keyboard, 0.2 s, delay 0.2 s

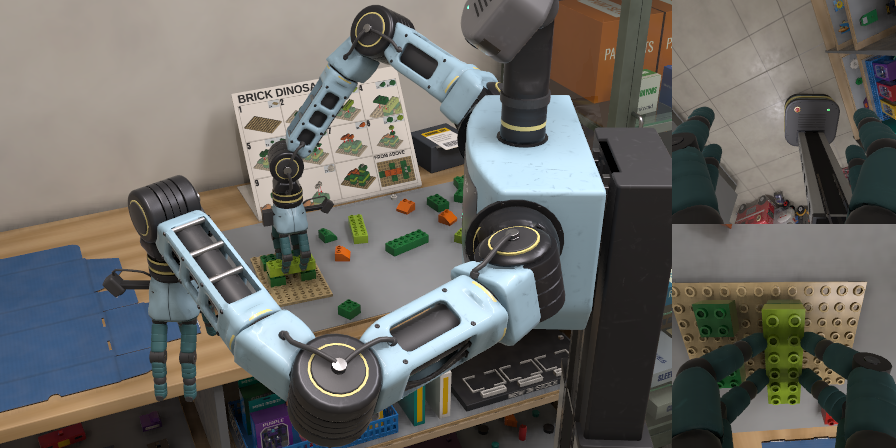R -128 952 1540, -1 100 -2, 30 -2 -95, 24, tips 18 -20 129, 19 20 130, -19 20 130, -19 -20 130. L -223 715 927, 0 100 0, 9 0 100, 112, tips 19 66 131, 19 -66 131, -19 -66 131, -19 66 131. Base. Camera 1012, -2 49 87, 100 4 0

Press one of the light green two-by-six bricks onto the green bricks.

R> a1 r8 w1 x15 L> a2 f1 w1
